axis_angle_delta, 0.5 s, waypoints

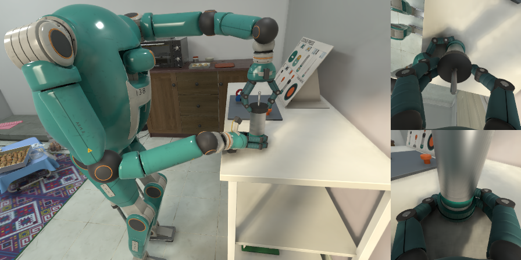R 545 8 796, 71 65 -28, 69 -71 10, 59, tips 0 -39 146, 12 33 145, -12 41 145. L 548 9 923, 0 -2 -100, 97 26 0, 54, tips 0 35 145, 12 -36 146, -12 -37 146. Base. Camera 459 -687 1205, -18 86 -47, 98 16 -7

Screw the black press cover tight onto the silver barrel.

right position: 0.0 0.3 -0.1; rotation: -0.37 -0.09 0.92 2.3; gripper: 6.7; thumb: 0.0 -0.4 0.0; index: 0.0 0.4 0.0; middle: 0.0 0.4 0.0
left position: 0.0 0.1 0.1; rotation: 0.13 -0.02 -0.99 2.4; gripper: 6.4; thumb: 0.0 0.5 0.0; index: 0.0 -0.6 0.0; middle: 0.0 -0.6 0.0
